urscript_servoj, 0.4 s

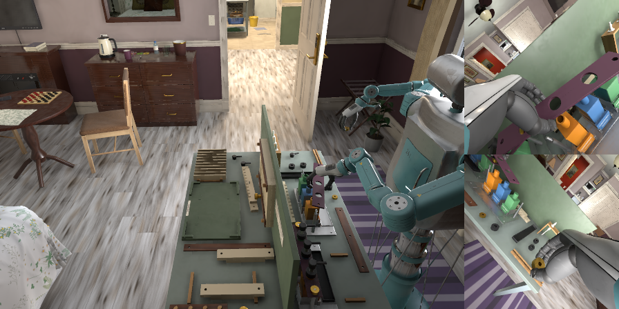R joints 95 138 -103 123 102 -47 -33, 196 -523 230, 0 0 -100, 99 17 0, 20, tips 14 28 125, 21 64 125, 4 63 125. L joints 70 16 -86 109 23 -81 81, 459 -43 212, 14 -11 -98, -96 22 -17, 44, tips 15 -16 124, 21 -74 126, 4 -75 125. Torso joints 419. Base. Camera 808 1016 1050, 1 -84 -54, -100 0 -2
servoj([1.6520, 2.4047, -1.8038, 2.1519, 1.7721, -0.8227, -0.5680]) # right
rq_move(202) # right
set_thumb([0.014, 0.028, 0.125]) # right
set_index([0.021, 0.064, 0.125]) # right
set_middle([0.004, 0.063, 0.125]) # right
servoj([1.2247, 0.2787, -1.5040, 1.9053, 0.4053, -1.4185, 1.4200]) # left
rq_move(139) # left
set_thumb([0.015, -0.016, 0.124]) # left
set_index([0.021, -0.074, 0.126]) # left
set_middle([0.004, -0.075, 0.125]) # left
set_torso([0.419])
set_base([0.000, 0.000, 0.0000])

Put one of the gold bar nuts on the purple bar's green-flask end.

servoj([1.6520, 2.4063, -1.8017, 2.1536, 1.7738, -0.8239, -0.5681]) # right
rq_move(241) # right
set_thumb([0.015, 0.038, 0.123]) # right
set_index([0.021, 0.059, 0.124]) # right
set_middle([0.004, 0.059, 0.124]) # right
servoj([1.1116, -0.0004, -1.5705, 1.5979, 0.1834, -1.5019, 1.6400]) # left
rq_move(179) # left
set_thumb([0.016, -0.026, 0.123]) # left
set_index([0.021, -0.067, 0.124]) # left
set_middle([0.004, -0.072, 0.124]) # left
set_base([0.000, 0.000, -0.0001])
